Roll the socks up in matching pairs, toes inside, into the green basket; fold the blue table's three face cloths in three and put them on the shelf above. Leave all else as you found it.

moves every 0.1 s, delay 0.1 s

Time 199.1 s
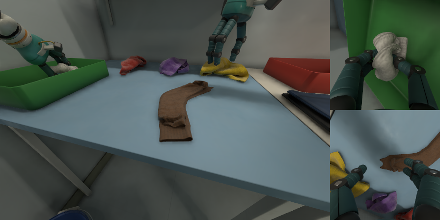C536 R545520343496600497416495445081t500450645i512549647m488548647e608449304 L398538364494576564507565424015t500517646i512485647m488486647e385481255 E480535

L500500495504500500500
L501500496503500500500
L501500497
L500500498501500500500
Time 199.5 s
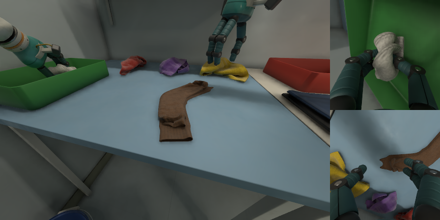C536 R545520343496600497416495445081t500450645i512549647m488548647e608449304 L398538362493573568507569428015t500517646i512485647m488486647e382482251 E480535

hold
hold
hold
L500499501498500500500t500502500i500498500m500498500
L500497501496500500500t500513501i500486501m500486501
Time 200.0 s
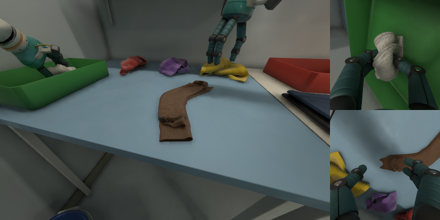C536 R545520343496600497416495445081t500450645i512549647m488548647e608449304 L398538361494572569507569428015t500517646i512485647m488486647e382482251 E480535

L500497501496500500500t500526500i500473500m500473500
L500498500495500500500t500527499i500472499m500471499
L500498500495500499500i500481499
L500498500496500499500
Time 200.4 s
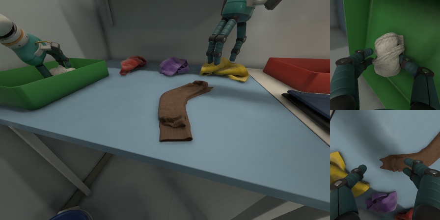C536 R545520343496600497416495445081t500450645i512549647m488548647e608449304 L398537362494577564507564423067t500543646i512459647m488459648e384480253 E480535

L500499500496500500500t500504500
L500499500495500500500t500503500
L500498501495500500500
L500498500495500499500t500501500
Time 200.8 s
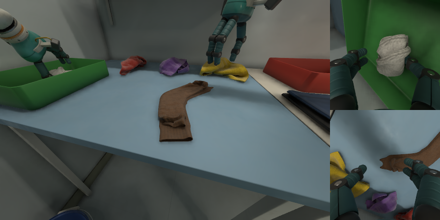C536 R545520343496600497416495445081t500450645i512549647m488548647e608449304 L398536362494581558507559419078t500548645i512454647m488453647e386479256 E480535

L500499500495500499500t500499500
L500498500496500500500t500499500
L500498501496500500500
L500499500495500499500
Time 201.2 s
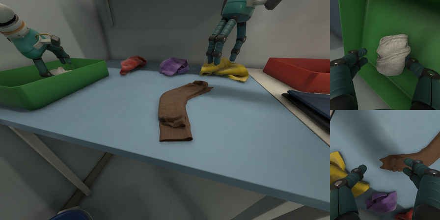C536 R545520343496600497416495445081t500450645i512549647m488548647e609449304 L398536362495584553508554416078t500548645i512454647m488453647e387478257 E480535

L500499500495500499500
L501498501496500500500
L501498500496500500500
L499499500495500500500
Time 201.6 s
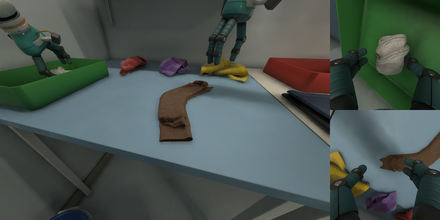C536 R545520343496600497416495445081t500450645i512549647m488548647e608449304 L399535362495588547508547412078t500548645i512454647m488453647e390476261 E480535

L499499500495500499500
L501499500495500499500
L500499500495500500500
L500498500496500500500
